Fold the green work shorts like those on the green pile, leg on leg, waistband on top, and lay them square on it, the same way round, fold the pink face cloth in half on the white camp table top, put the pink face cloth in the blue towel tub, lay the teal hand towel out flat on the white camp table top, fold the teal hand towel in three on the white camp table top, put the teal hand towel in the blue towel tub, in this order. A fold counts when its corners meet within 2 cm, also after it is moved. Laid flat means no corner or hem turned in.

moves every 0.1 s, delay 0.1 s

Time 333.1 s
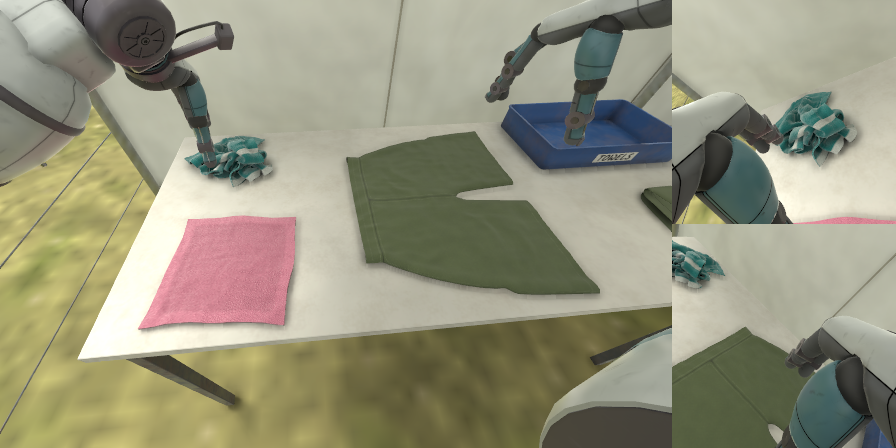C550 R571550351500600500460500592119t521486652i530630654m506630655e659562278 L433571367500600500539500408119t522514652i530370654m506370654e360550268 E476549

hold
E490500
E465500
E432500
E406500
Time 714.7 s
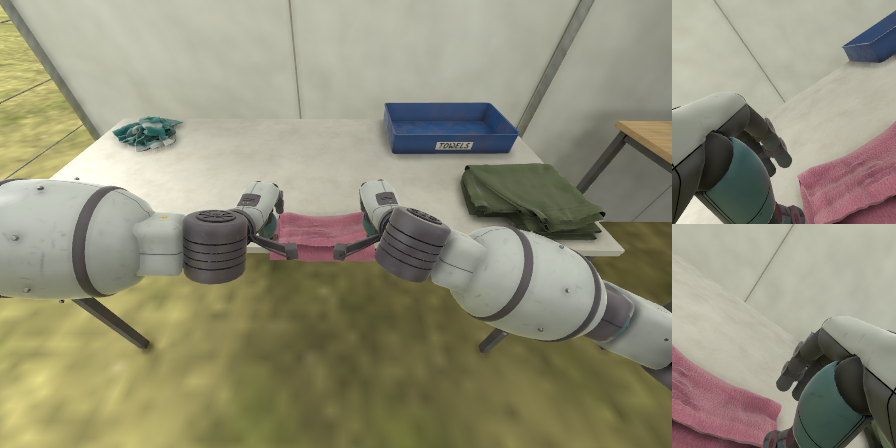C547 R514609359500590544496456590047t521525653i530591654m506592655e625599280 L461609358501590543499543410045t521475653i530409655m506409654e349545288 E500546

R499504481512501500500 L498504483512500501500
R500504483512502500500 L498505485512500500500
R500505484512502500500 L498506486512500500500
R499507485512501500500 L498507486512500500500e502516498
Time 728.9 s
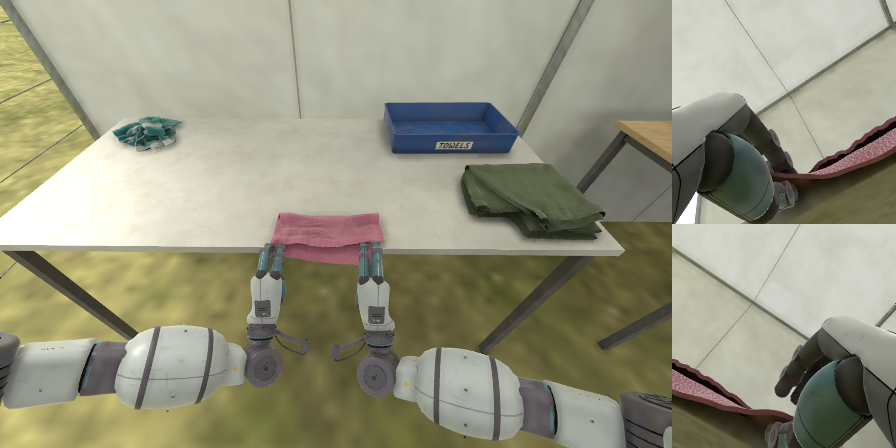C547 R514631351501500600500400500029t522533653i530582655m506584654e617622260 L459633356502500600500600500000t522450652i531432655m506436653e364601276 E500546

R500502500t500504500m500495500
R500502500t500504499i500496499m500499500
R500502500t500500501i500499500m500499500
R500502500t500502500i500496500m500497500
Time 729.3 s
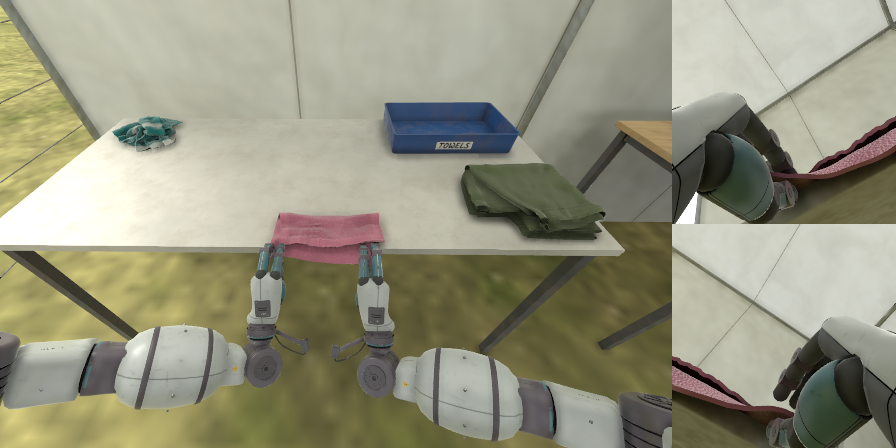C547 R514632351501500600500400500020t521537653i530577654m506579655e616623260 L460633356502500600501600500000t522450652i531432655m506436653e364601276 E500546

R500502500t500503500m500495500
R500502500t500506500i500495500m500495500
R500502500i500496500m500495500
R500502500t500504500i500495500m500495500
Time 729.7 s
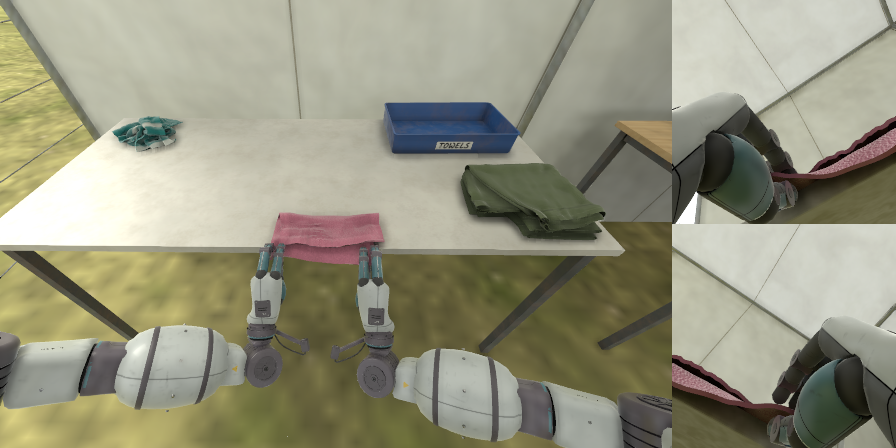C547 R514633351501500600500400500014t521540653i530573655m506575655e616623260 L460633356502500600501600500000t522450652i531432655m506436653e364601276 E500546

R500502500t500505500i500495500m500495500
R500502500t500505500i500495500m500495500
Rt500505500i500495500m500495500
Rt500505500i500494500m500495500
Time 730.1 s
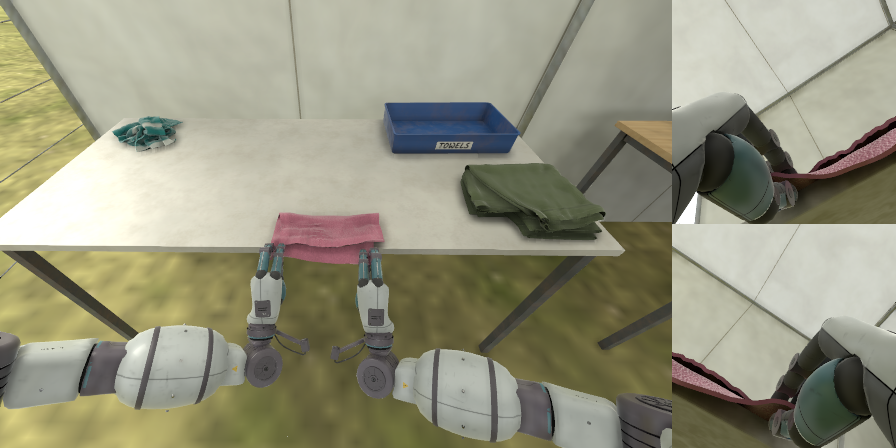C547 R514634351501500600500400500003t522546654i530568655m506569655e616623260 L460633356502500600501600500000t522450652i531432655m506436653e364601276 E500546

Rt500506499i500493499m500495499
Rt500508499m500495499
Rt500510497i500492497m500498499
Rt501519494i499486495m500495498
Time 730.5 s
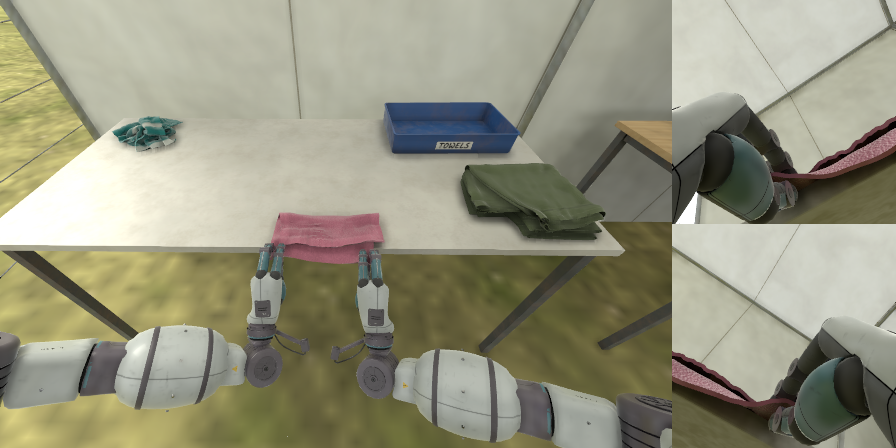C547 R514634351501500600500400500000t521546655i530566656m506564655e616623259 L460633356502500600501600500000t522450652i531432655m506436653e364601276 E500546

Rt503528489i499479492m500492496
Rt503530488i498478491
hold
Ri492483493
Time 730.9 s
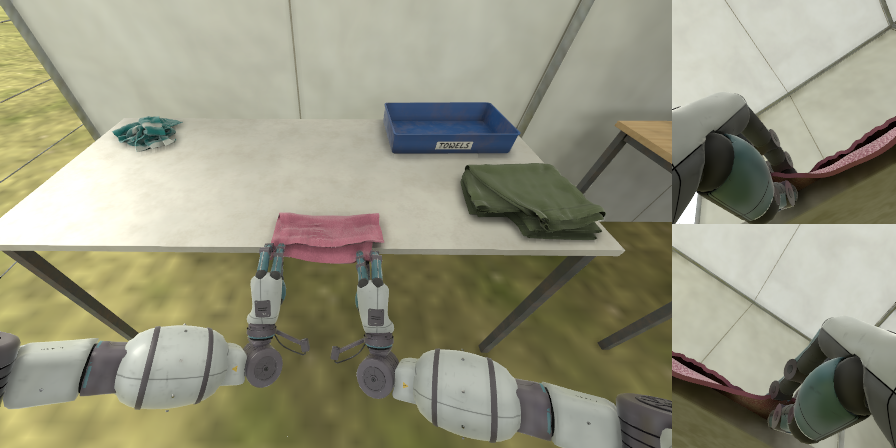C547 R514634351501500600500400500000t523548654i538561655m505561653e616623259 L460633356502500600501600500000t522450652i531432655m506436653e364601276 E500546

Ri490485493
hold
Ri493483492
Ri500480491
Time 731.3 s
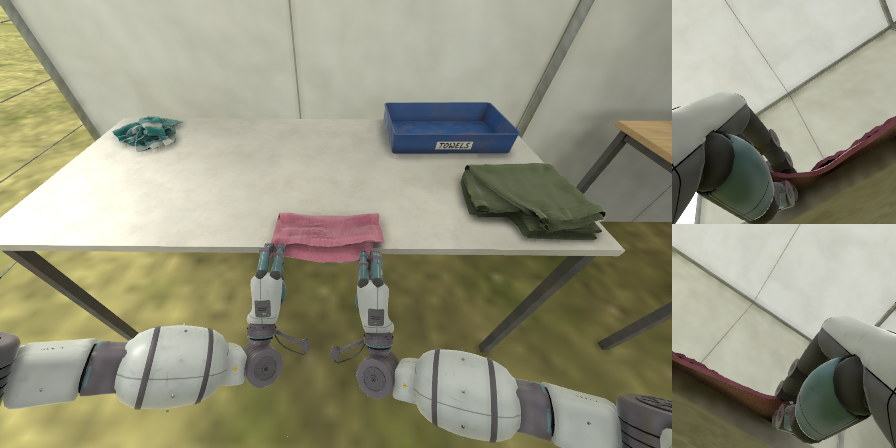C547 R514634351501500600500400500000t519550653i527565655m505561653e616623259 L460633356502500600501600500000t522450652i531432655m506436653e364601276 E500546

hold
R500494500498500500500 L500495500498500501500
R500485500495500500500 L500486499494499501500
R500477501492501501500t506526490 L499479499491499500500
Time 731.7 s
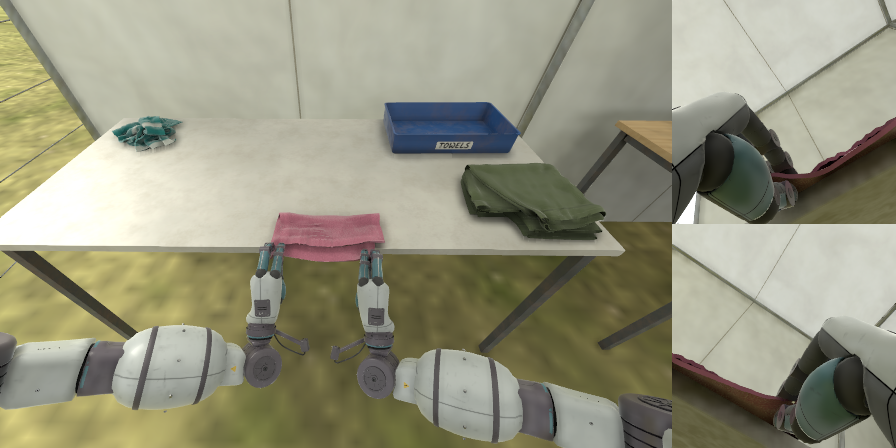C547 R514631351501504600500400504000t518550653i526565655m505561653e618622259 L460631356501504600500600496000t522450652i530432655m506436653e362600275 E500546

R500474501490501501500e511490501 L500476499490500500500e484481497
R500473502488500500500e512488502 L500475500489500500500e484479498
R500473503487500500500e512487502 L500475501487500500500e484478497
R500474504486500500500e510489504 L500475502486500500500e484478496
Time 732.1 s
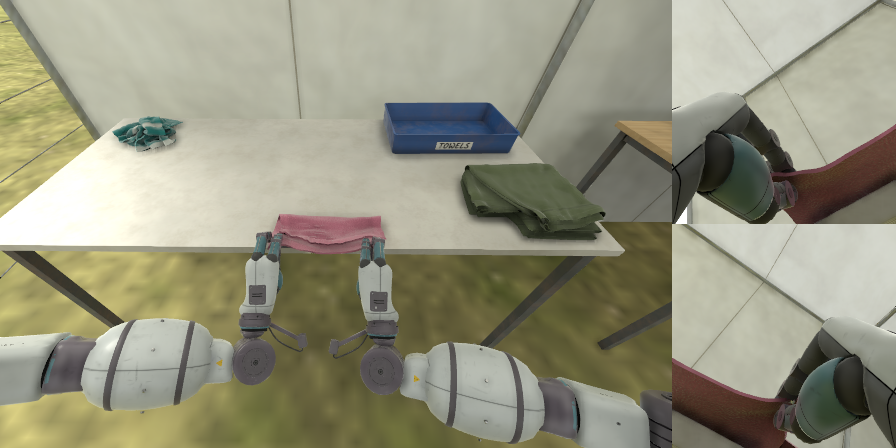C547 R514622352502518598500402518000t518550653i526565655m505561653e621619259 L459623356501518598500598482000t522450652i530432655m506436653e357594275 E500546

R500474505486500500500e509489506 L500473502486500500500e485478497
R500473506485500500500e507489508 L500473503485500500500e486477498
R500472507484500501500e505488512 L500472504484500500500e487475500
R501472507484500501500e503487515 L500471505484500500500e488474501
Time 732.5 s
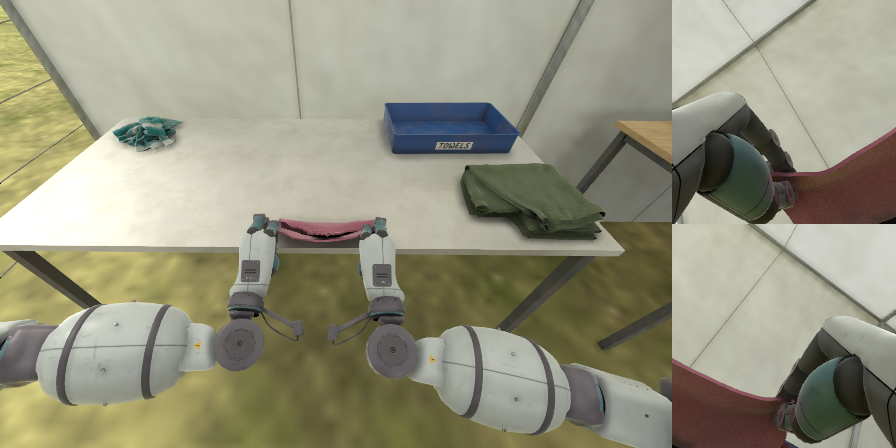C547 R514612354502539592501408539000t518551653i526566655m505562653e625614262 L459612357501539592500592461000t522450652i530432655m506436653e351585274 E500546

R501471507483500500500e501486519 L500471504483500500500e490473503
R500471506483500500500e498485522 L500471504483501500500e491472505
R500471506482500500500e496484525 L500471505482500500500e493471506
R500471507482500500500e493482528 L500471505482500500500e496471508
